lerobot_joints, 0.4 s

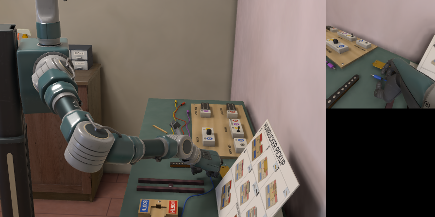R joints 41 74 -64 109 -125 23 -125, 531 -226 19, 13 47 -87, 99 -2 14, 13, tips 17 27 107, 18 67 108, 6 43 74, -10 40 66, -22 39 60. Torso joints 642. Base. Camera 98 -1476 713, 21 92 -34, 98 -22 2
{"j1.pos": 41.3, "j2.pos": 73.8, "j3.pos": -64.3, "j4.pos": 109.3, "j5.pos": -124.8, "j6.pos": 23.2, "j7.pos": -124.9, "grip.pos": 13, "thumb_x.pos": 17.3, "thumb_y.pos": 27.2, "thumb_z.pos": 106.6, "index_x.pos": 17.6, "index_y.pos": 66.6, "index_z.pos": 107.9, "middle_x.pos": 6.0, "middle_y.pos": 43.2, "middle_z.pos": 74.2, "ring_x.pos": -10.0, "ring_y.pos": 40.1, "ring_z.pos": 66.4, "little_x.pos": -21.7, "little_y.pos": 39.3, "little_z.pos": 59.8, "t1.pos": 642.1, "forward.pos": 0.0, "left.pos": 0.0, "turn_left.pos": 0.0}

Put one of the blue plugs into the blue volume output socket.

{"j1.pos": 40.4, "j2.pos": 72.1, "j3.pos": -63.3, "j4.pos": 108.3, "j5.pos": -128.3, "j6.pos": 24.2, "j7.pos": -121.6, "grip.pos": 13, "thumb_x.pos": 17.4, "thumb_y.pos": 27.0, "thumb_z.pos": 106.6, "index_x.pos": 17.4, "index_y.pos": 66.1, "index_z.pos": 107.9, "middle_x.pos": 6.0, "middle_y.pos": 43.2, "middle_z.pos": 74.6, "ring_x.pos": -10.0, "ring_y.pos": 40.1, "ring_z.pos": 65.9, "little_x.pos": -21.0, "little_y.pos": 39.3, "little_z.pos": 59.6, "t1.pos": 642.0, "forward.pos": -0.1, "left.pos": -0.1, "turn_left.pos": 0.0}
